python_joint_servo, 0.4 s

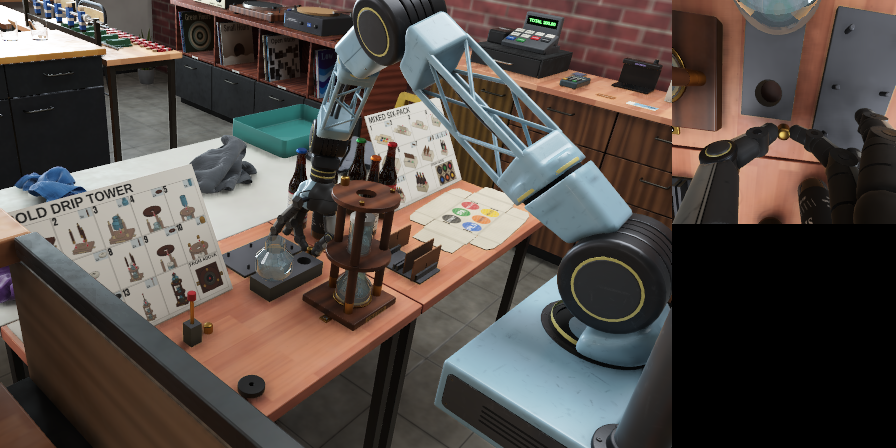R joints -4 55 -25 91 38 47 -48, 769 -128 48, -2 12 -99, 99 13 -1, 12, tips 0 -19 175, 30 100 174, 0 16 177, -30 102 174. Torso joints 504. Base. Camera -95 791 772, 58 -67 -46, -72 -69 10
arm.servo_j([-0.072, 0.951, -0.436, 1.587, 0.664, 0.821, -0.837])
arm.gripper.move(0.012)
arm.move_thumb(0.000, -0.019, 0.175)
arm.move_index(0.030, 0.100, 0.174)
arm.move_middle(0.000, 0.016, 0.177)
arm.move_ring(-0.030, 0.102, 0.174)
torso.move(0.504)
base.move(0.000, 0.000, 0.000)

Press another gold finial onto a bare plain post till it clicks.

arm.servo_j([-0.078, 0.938, -0.446, 1.591, 0.667, 0.830, -0.805])
arm.gripper.move(0.000)
arm.move_thumb(0.000, -0.002, 0.168)
arm.move_index(0.030, 0.095, 0.176)
arm.move_middle(0.000, -0.010, 0.165)
arm.move_ring(-0.030, 0.098, 0.175)
